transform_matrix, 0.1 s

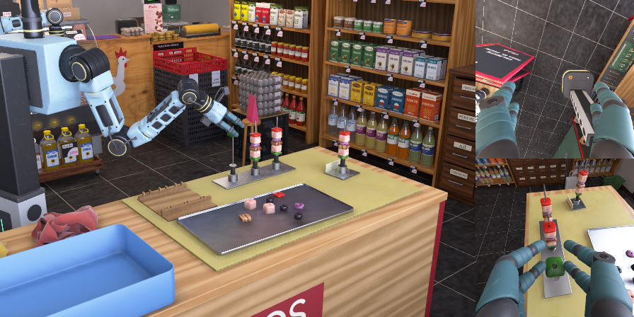R 379 -577 206, 67 -35 -65, -46 -89 0, 26, tips 19 -21 131, 19 21 131, -19 22 131, -19 -22 131. L 419 341 303, 0 0 -100, 0 -100 0, 112, tips 19 66 131, 19 -66 131, -19 -66 131, -19 66 131. Base. Camera -1122 -1576 751, 79 52 -34, 55 -84 0
right matrix: 0.576 -0.464 0.672 0.379 -0.302 -0.886 -0.353 -0.577 0.760 0.001 -0.650 0.206; gripper: 0.026; thumb: 0.019 -0.021 0.131; index: 0.019 0.021 0.131; middle: -0.019 0.022 0.131; ring: -0.019 -0.022 0.131
left matrix: 1.000 0.000 -0.002 0.419 0.000 -1.000 -0.001 0.341 -0.002 0.001 -1.000 0.303; gripper: 0.112; thumb: 0.019 0.066 0.131; index: 0.019 -0.066 0.131; middle: -0.019 -0.066 0.131; ring: -0.019 0.066 0.131
base: 0.000 0.000 0.000

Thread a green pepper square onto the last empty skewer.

right matrix: 0.576 -0.466 0.672 0.379 -0.302 -0.885 -0.354 -0.577 0.759 0.001 -0.651 0.149; index: 0.019 0.021 0.132; middle: -0.019 0.014 0.129; ring: -0.019 -0.014 0.129
